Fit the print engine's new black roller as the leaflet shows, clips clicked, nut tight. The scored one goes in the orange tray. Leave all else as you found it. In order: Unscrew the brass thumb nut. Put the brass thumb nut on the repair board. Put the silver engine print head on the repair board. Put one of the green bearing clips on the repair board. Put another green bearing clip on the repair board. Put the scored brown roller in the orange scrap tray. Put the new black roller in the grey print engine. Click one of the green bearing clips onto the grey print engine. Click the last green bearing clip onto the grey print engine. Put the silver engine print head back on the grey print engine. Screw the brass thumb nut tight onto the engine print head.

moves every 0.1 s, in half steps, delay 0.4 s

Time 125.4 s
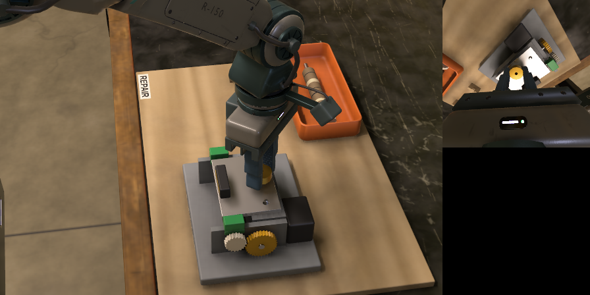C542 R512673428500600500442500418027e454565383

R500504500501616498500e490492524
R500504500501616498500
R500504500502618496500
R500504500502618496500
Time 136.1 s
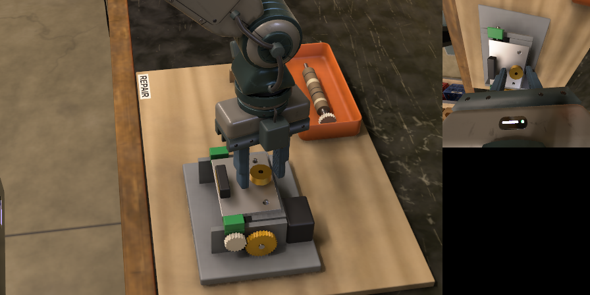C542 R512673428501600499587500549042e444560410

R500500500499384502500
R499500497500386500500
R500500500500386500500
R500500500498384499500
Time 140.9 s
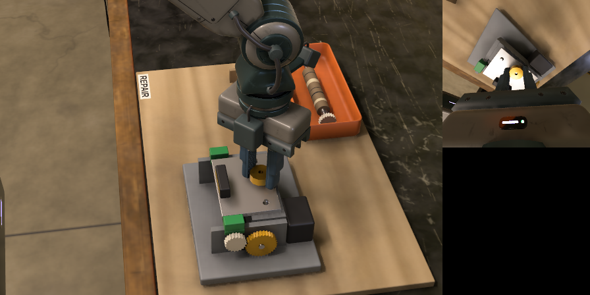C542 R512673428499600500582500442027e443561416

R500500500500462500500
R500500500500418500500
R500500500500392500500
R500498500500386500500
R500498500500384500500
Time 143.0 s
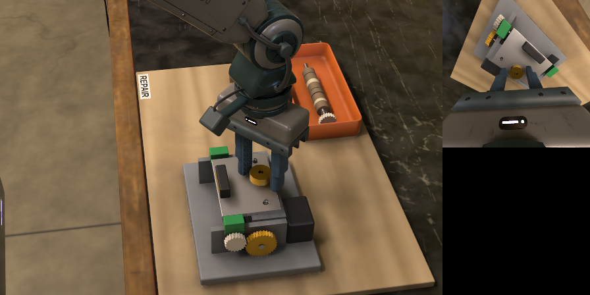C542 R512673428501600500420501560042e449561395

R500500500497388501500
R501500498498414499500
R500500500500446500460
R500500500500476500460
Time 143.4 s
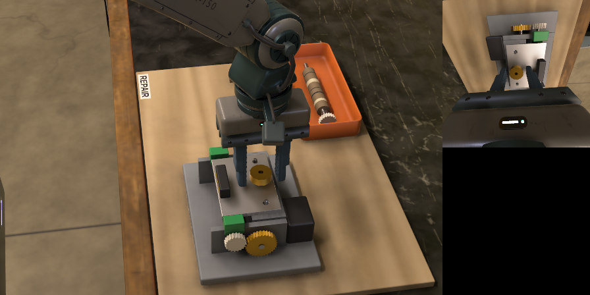C542 R512673428501600500404501471042e451563389

R500500500500492500490
R500500500500500500490
R500500500500504500490
R500500500500536500500
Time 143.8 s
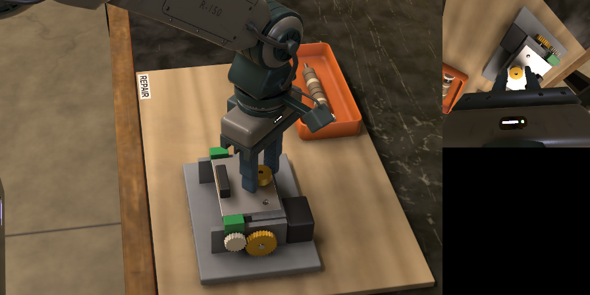C542 R512673428501600500437500422037e454565383

R500500500502578501500
R500500500502602501500
R500500500500608500500
R500500500501608498500
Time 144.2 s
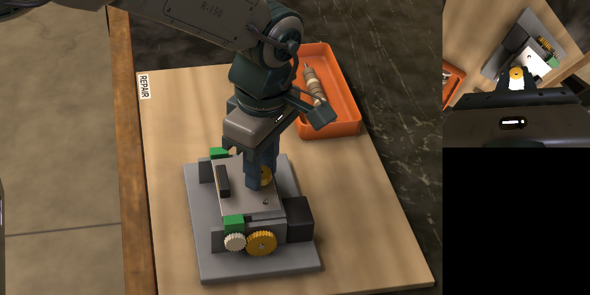C542 R512673428501600500442500418027e454565383

R500500500503608499500
R500500500501608498500
R500500500501608498500
R500500500501608498500
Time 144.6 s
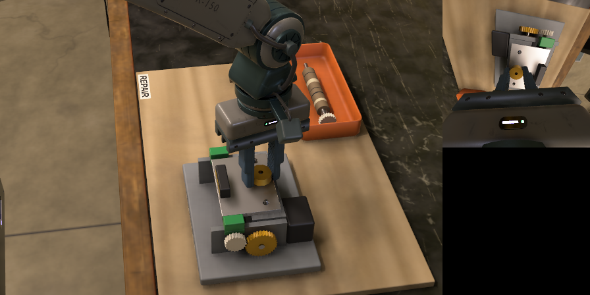C542 R512673428500600500405500470027e452563389

R500500500501608498500
R500500500501608498500
R500500500501608498500
R500500500501608498500
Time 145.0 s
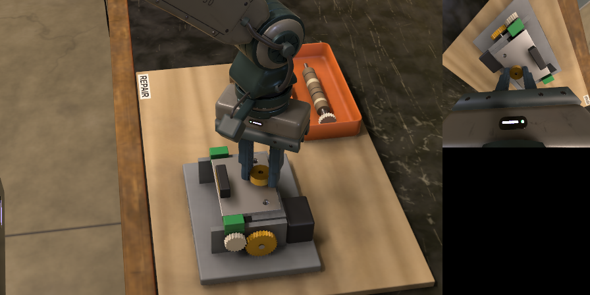C542 R512673428500600500411500547027e449562395

R500500500501608498500
R501500498501608498500
R501500498501608498500
R501500498501608498500
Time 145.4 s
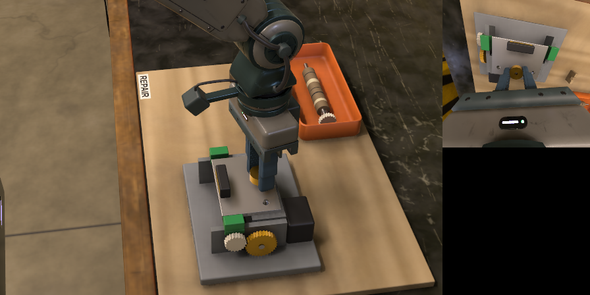C542 R512673428500600500470500595027e447561401

R500500500501608498500
R500500500502608496500e492498516
R500500500502608496500
R501500498501608498500
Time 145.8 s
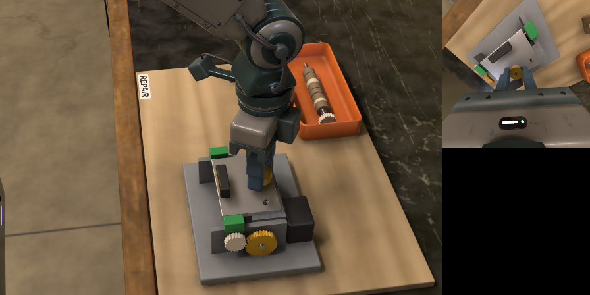C542 R512673428500600499546501589027e446561406

R501500498501608498500
R501500498499608497500
R500500500499608497500
R500500500499590497500
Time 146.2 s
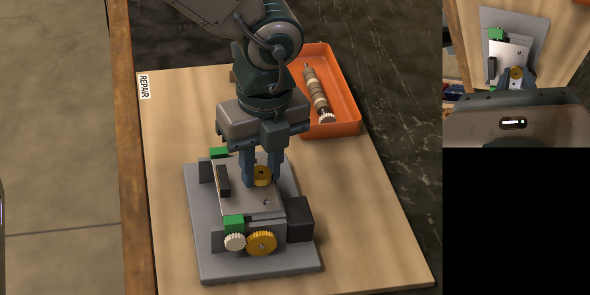C542 R512673428500600500592500539027e445561410

R500500500499564497500
R500500500499538497500
hold
hold
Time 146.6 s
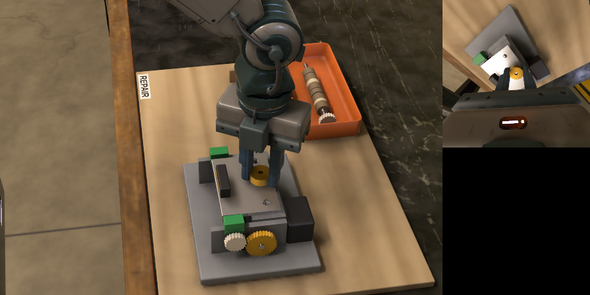C542 R512673428500600500593500463027e443561416

R499500497500504500515
hold
hold
hold
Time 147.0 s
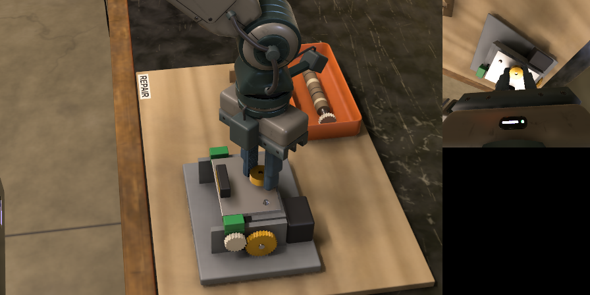C542 R512673428500600500571500430027e442561418

hold
R500488500
R500472500500500500540
R500454500500500500540
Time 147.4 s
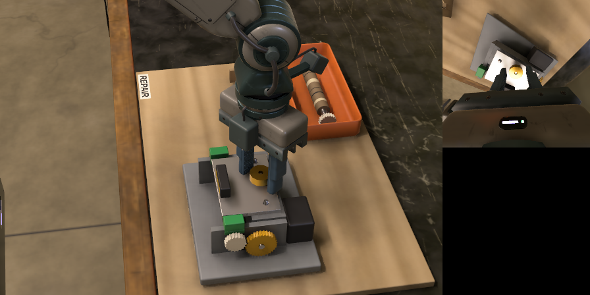C542 R512673427500600500570500429042e442561418

R500440500500500500540
R500424500500500500535
R500412500
R498412499
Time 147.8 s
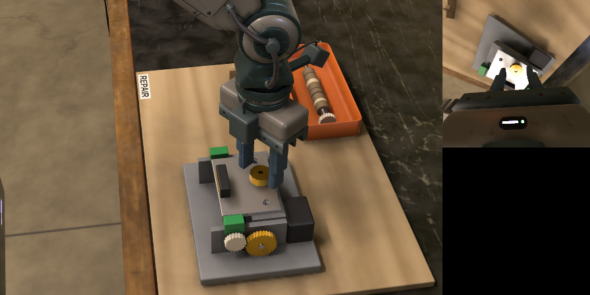C542 R512671427500600500570500429044e441560417

R498418499
R500436500
R500456500
R500480500
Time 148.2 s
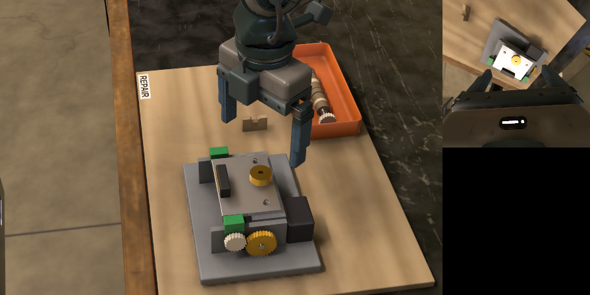C542 R512653428501600500570500429110e435557414

R500492500
hold
hold
hold
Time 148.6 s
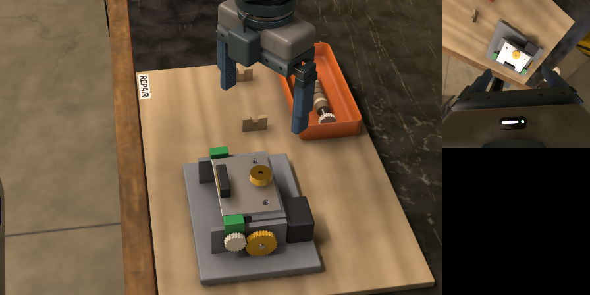C542 R512641428500600500570500429110e430554411

hold
hold
hold
hold
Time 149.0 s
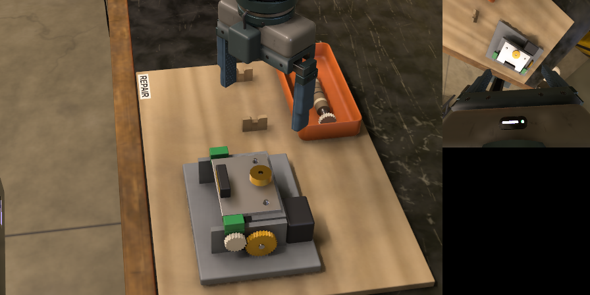C542 R512641428500600500570500429110e430554411

hold
hold
hold
hold
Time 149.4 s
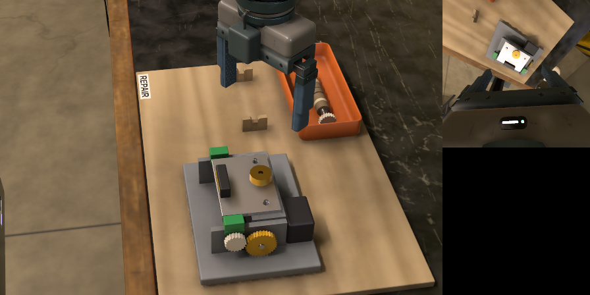C542 R512641428500600500570500429110e430554411

done
